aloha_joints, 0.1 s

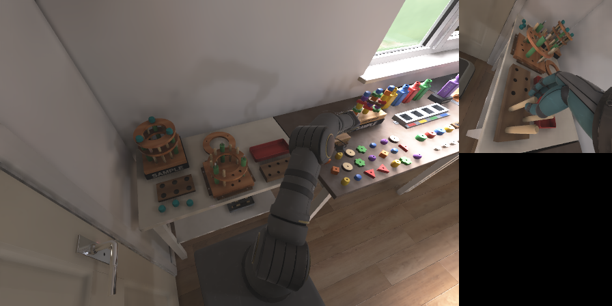R joints 38 59 -33 64 58 92 -136, 391 -336 120, 0 0 -100, 50 87 0, 14, tips 13 27 104, 20 54 105, 5 54 105. Torso joints 575. Base. Camera 12 131 743, 61 -22 -76, -34 -94 0
[0.661, 1.022, -0.583, 1.113, 1.012, 1.603, -2.376, 0.17, 0.013, 0.027, 0.104, 0.020, 0.054, 0.105, 0.005, 0.054, 0.105, 0.575, 0.000, 0.000, 0.000]

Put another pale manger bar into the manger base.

[0.662, 1.030, -0.580, 1.113, 1.014, 1.595, -2.379, 0.22, 0.013, 0.025, 0.105, 0.020, 0.054, 0.106, 0.005, 0.055, 0.105, 0.575, 0.000, 0.000, 0.000]
